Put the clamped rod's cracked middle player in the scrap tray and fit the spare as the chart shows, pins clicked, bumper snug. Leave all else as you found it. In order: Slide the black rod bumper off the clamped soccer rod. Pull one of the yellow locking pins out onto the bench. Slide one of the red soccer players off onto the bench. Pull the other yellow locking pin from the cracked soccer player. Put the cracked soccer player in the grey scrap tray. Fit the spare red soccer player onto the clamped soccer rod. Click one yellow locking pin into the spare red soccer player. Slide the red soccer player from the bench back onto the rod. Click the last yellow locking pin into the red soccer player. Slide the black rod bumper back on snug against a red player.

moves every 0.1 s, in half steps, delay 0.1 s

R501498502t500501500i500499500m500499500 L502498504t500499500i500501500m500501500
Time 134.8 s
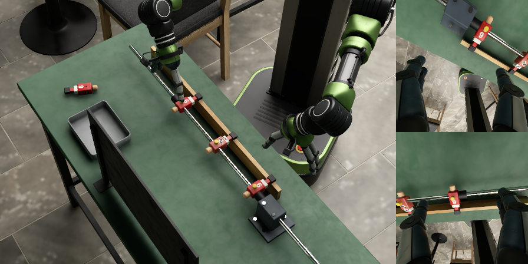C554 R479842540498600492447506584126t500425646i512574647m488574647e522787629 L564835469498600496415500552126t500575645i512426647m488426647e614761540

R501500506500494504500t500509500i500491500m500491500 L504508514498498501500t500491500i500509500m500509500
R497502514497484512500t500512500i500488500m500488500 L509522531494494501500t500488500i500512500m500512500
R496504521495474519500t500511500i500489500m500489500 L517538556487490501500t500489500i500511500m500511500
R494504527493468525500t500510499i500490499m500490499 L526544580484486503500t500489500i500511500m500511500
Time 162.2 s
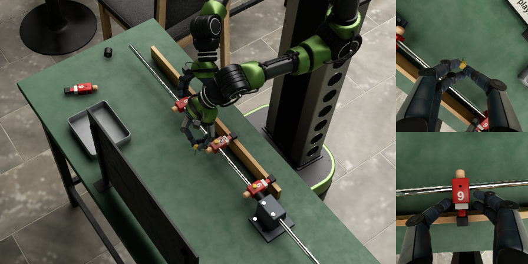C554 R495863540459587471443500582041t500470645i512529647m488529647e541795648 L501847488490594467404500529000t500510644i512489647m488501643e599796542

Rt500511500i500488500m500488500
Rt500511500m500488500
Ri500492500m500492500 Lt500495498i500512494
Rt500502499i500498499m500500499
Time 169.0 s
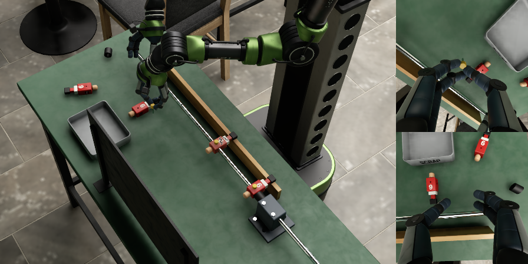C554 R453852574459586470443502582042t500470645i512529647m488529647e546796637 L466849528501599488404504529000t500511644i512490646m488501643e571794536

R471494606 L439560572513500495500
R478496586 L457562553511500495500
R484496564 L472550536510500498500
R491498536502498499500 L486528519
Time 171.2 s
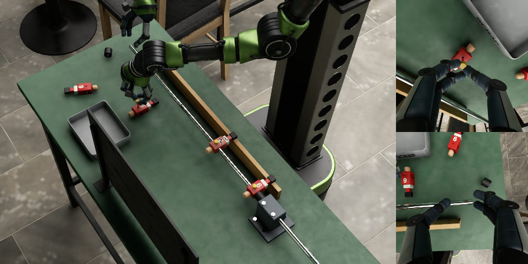C554 R447851595460587471442501582042t500470645i512529647m488529647e545796633 L454864541500600502404500529000t500511644i512490646m488501643e555789537

L502514499
L503514501
L502512499
L503512501
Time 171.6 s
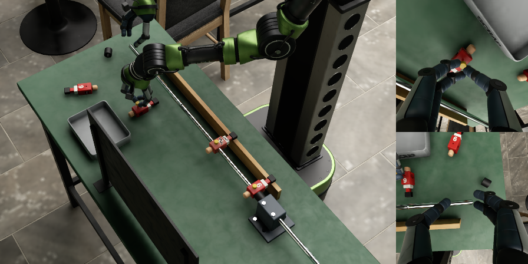C554 R447851595460587471442501582042t500470645i512529647m488529647e545796633 L454867541500600503404499529000t500511644i512490646m488501643e555789537

L502512499
L502512499
L504512498
L504508498
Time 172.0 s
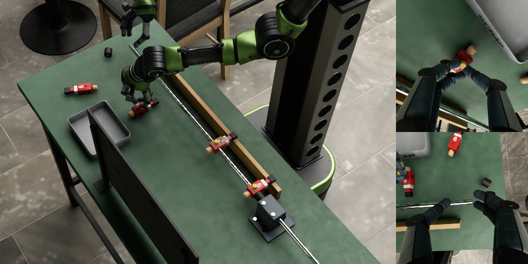C554 R447851595460587471442501582042t500470645i512529647m488529647e545796633 L454869541500600503404499529000t500511644i512490646m488501643e554789537

hold
hold
L503500501
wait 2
Lt500497499i500506498
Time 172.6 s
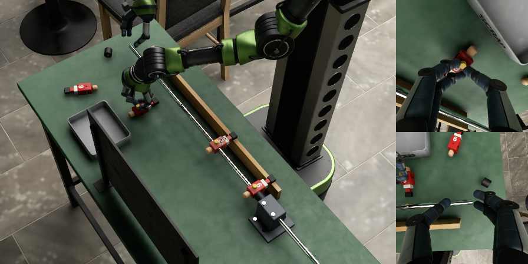C554 R447851595460587471442501582042t500470645i512529647m488529647e545796633 L454870541500600503404499529000t500511644i512490646m488501643e554789537

Lt500501500i500501500
Lt500502500i500499500m500498500
Lt500503500i500497499m500497500
Lt500503500i500496499m500495500
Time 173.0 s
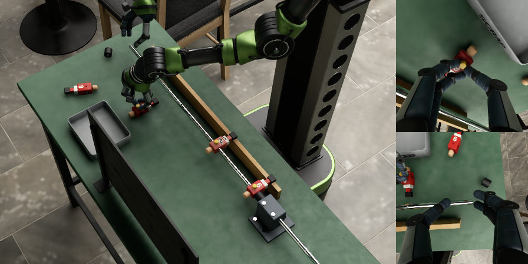C554 R447851595460587471442501582042t500470645i512529647m488529647e545796633 L454870541500600503404499529001t500512645i512488647m488501643e554789537

Lt500506500i500495500m500488502
Lt500504501m500487503
Lm500488503
hold
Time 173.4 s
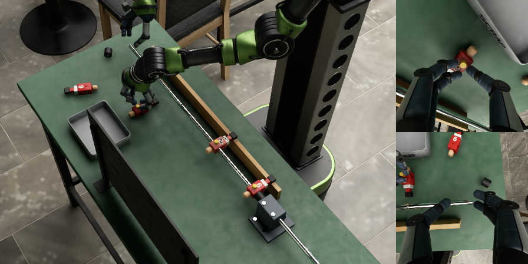C554 R447851595460587471442501582042t500470645i512529647m488529647e545796633 L454870541500600503404499529013t500517645i512484646m488491644e554789537

Lm500496501
hold
Lm500498501
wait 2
L502476499
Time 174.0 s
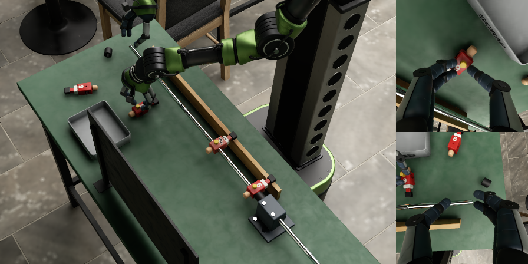C554 R447851595460587471442501582042t500470645i512529647m488529647e545796633 L454870541500600503404499529018t500518646i512483646m488483647e554789537

L504452498
L509426496
R506498498 L519418490
R516498482 L539424475
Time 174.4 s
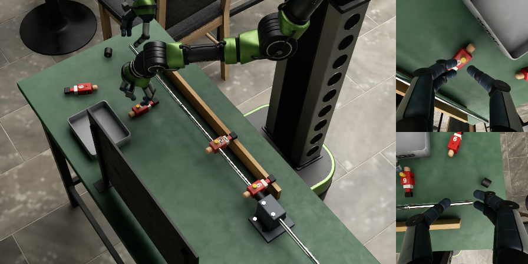C554 R447851595460587471442501582042t500470645i512529647m488529647e545796633 L455862541500600503404499529018t500518646i512483646m488483647e556790537

R534498462 L563444458
R554498433 L588466441
R574498412 L605484429497500499500
R586498396 L616494420
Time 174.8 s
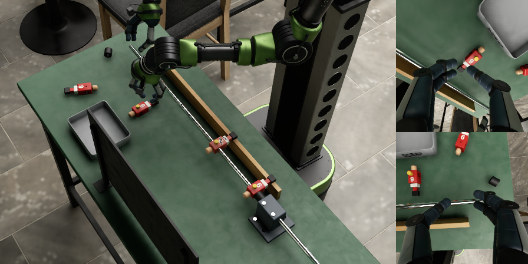C554 R453851588460587471442500582042t500470645i512529647m488529647e549796634 L465853534500600503404499529018t500518646i512483646m488483647e566793536

R591498392 L620498419
R592498389 L620500419
R590498390498500501500 L618500419497500499500
R590498390 L616500420
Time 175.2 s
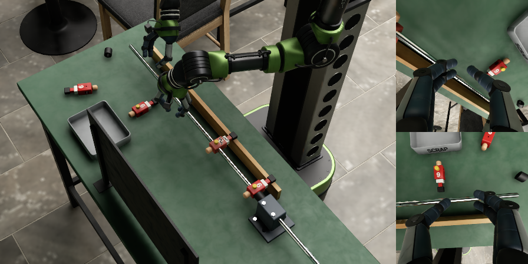C554 R468851569459587472443500582042t500470645i512529647m488529647e554794642 L485853520499600502404499529018t500518646i512483646m488483647e584796536

R590498390 L616500420
R589498393 L615500423497500499500
R585498399 L608500428
R571500416 L590500442
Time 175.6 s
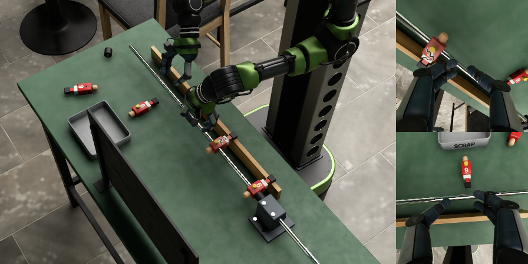C554 R483851551459587472443499582042t500470645i512529647m488529647e549794649 L505853506499600501404499529018t500518646i512483646m488483647e597797540

R553498436 L568500456497500499500
R532498463 L539500475
hold
hold
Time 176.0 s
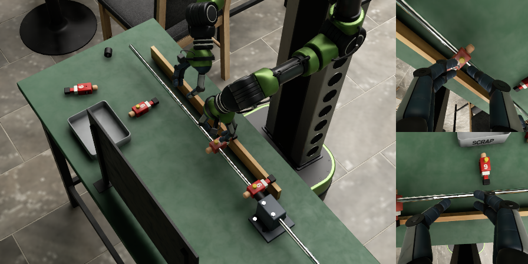C554 R491851540459587472443500582042t500470645i512529647m488529647e542795648 L516853499499600500404499529018t500518646i512483646m488483647e602796545

hold
hold
R503500501 L503498501
hold
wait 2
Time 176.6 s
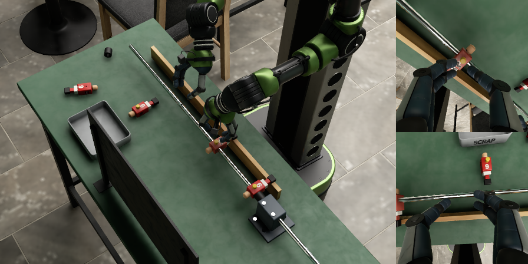C554 R491851540459587471443500582042t500470645i512529647m488529647e542795648 L516853499500600500404500529018t500518646i512483646m488483647e602796545

hold
hold
R499498503
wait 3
L501512502
